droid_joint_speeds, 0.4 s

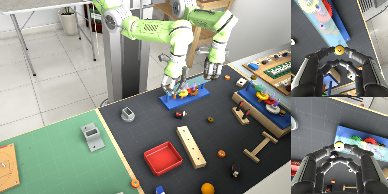R joints -21 -23 63 66 45 -128 -39, 444 -63 99, 6 1 -100, -27 96 -1, 18, tips 18 -17 145, 18 17 146, -18 5 141, -18 -5 142. L joints -8 -28 62 73 47 -133 24, 435 157 99, 3 3 -100, -84 54 0, 19, tips 19 17 146, 18 -18 146, -18 -6 143, -18 6 142. Torso joints 731. Base. Camera 952 -526 688, -61 39 -69, 50 87 6

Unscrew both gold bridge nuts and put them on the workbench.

[-0.01, 0.15, -0.36, 0.31, 0.28, -0.25, -1.97, 0.98, 0.000, 0.000, 0.000, -0.003, 0.000, 0.000, 0.000, 0.000, 0.000, 0.000, 0.002, -0.002, -0.01, -0.21, 0.38, -0.30, -0.03, 0.04, 2.18, 0.97, 0.000, 0.003, 0.000, 0.000, -0.006, 0.002, 0.000, -0.006, 0.004, 0.000, 0.007, 0.003, 0.002, 0.000, 0.000, 0.000]
